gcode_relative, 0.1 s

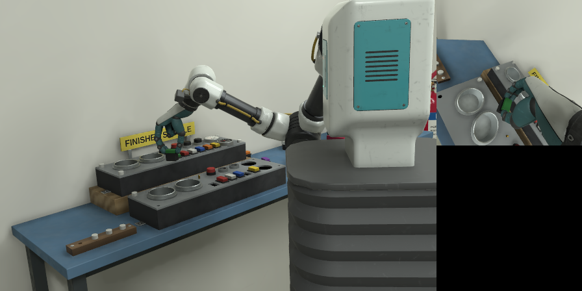R 471 -398 178, 0 0 -100, 96 -29 0, 27, tips 15 27 124, 24 69 125, 6 70 125, -10 42 56, -22 42 51. Base. Camera 157 986 535, 12 -96 -24, -99 -11 -6

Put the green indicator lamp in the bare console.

G91 G1 X0.0 Y0.0 Z0.0 A0.0 B0.0 C0.0 S12.1
M100 (base) -4.3 19.2 -2.2
